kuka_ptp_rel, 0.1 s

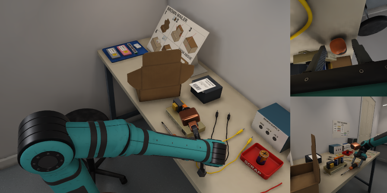R joints -14 -14 136 48 73 -118, 376 245 821, -27 67 -69, -93 -37 0, 59. Base. Camera 160 -434 1703, 6 76 -65, 100 -8 0

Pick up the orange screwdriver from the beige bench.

; hold
